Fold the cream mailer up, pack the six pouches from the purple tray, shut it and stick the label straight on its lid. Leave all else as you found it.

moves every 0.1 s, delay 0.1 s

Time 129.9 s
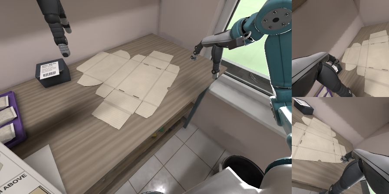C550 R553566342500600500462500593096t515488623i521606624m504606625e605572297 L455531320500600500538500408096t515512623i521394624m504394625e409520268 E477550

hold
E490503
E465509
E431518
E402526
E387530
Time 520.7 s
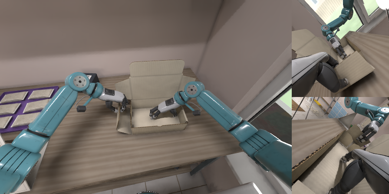C548 R524636338497600506400497495096t515488622i521606624m504607625e589595282 L470618336513599503403514479017t516476623i521445624m504443624e414588271 E489548

Rm500492502 L492506501503500484500t500524500i500477502m500480501
Rt503504501 L491505501503500484500t500526498i500478501m500481500
L490504501504500484500t500516499i500480500m500481500
L489504501504500483500t500510500i500481500m500481500
L489503501503500485500t500504500i500485500m500481500
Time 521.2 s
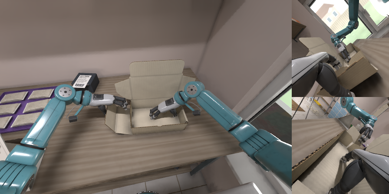C548 R524636338497600506400497495096t515488622i521606624m504607625e589595282 L467620337539591509411540481079t515508623i521413626m504414626e412594263 E489548

L494502501502499491500t500503500i500490499m500486500
L498501501i500494498
hold
hold
hold
hold
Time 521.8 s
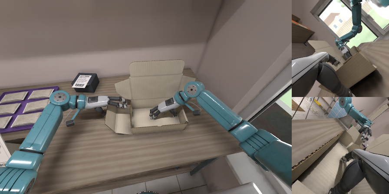C548 R524636338497600506400497495096t515488622i521606624m504607625e589595282 L465620337552584513418554481096t515512623i521398625m504394626e413596260 E489548

L501501501
L501501500500501500500
hold
hold
L500500502
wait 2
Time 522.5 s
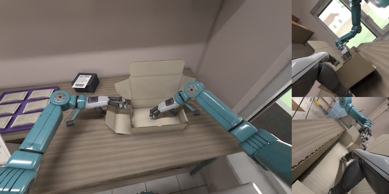C548 R524636338497600506400497495096t515488622i521606624m504607625e589595282 L465620336552584512418554482096t515512623i521398625m504394626e413596260 E489548

hold
hold
Rm500492503
hold
hold
Rm499492502
hold
hold
Rm499492501
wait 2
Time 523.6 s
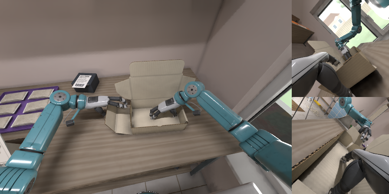C548 R524636338497600506400497495096t515488622i521606624m504606626e589595282 L465620336552584512418554482096t515512623i521398625m504394626e413596260 E489548

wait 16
Rm500492501
hold
hold
hold
Rm500492502
hold
hold
hold
hold
Rm499492503
hold
hold
hold
hold
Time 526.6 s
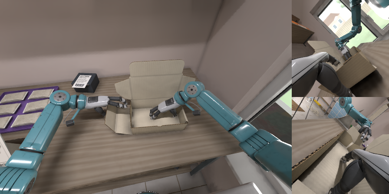C548 R524636338497600506400497495096t515488622i521606624m504606625e589595282 L465620336552584512418554482096t515512623i521398625m504394626e413596260 E489548

hold
hold
hold
Rm499492501
hold
hold
hold
Rm500492502
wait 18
L507508506501499492500
L513514511502499485500
L519513510502499485500
Rm499491502 L522505507503499488500
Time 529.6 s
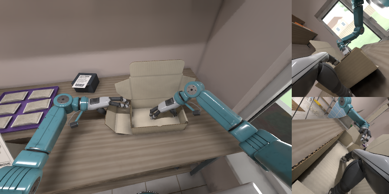C548 R524636338497600506400497495096t515488622i521606624m504606625e589595282 L467622338559580513422560482096t515512623i521398625m504394626e417597261 E489548

L518493504503500489500
L511482502502500489500
L508478502503500488500
L508479501503500487500
L509482501503500485500
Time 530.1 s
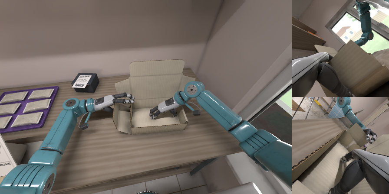C548 R524636338497600506400497495096t515488622i521606624m504606625e589595282 L476616340577561518440579486096t515513623i521398626m504394626e424599262 E489548

L511486501504500483500t500498501
L515490502504500483500
L517493502504500485500t500495502
L512496502502500491500
Lt500495502
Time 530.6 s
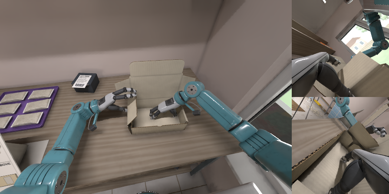C548 R524636338497600506400497495096t515488622i521606624m504606625e589595282 L483608340591535521466594492096t515515622i521398626m504394626e432600264 E489548

L502500501500500499500
Lt501494502
hold
hold
Lt501493503
Rm500492503
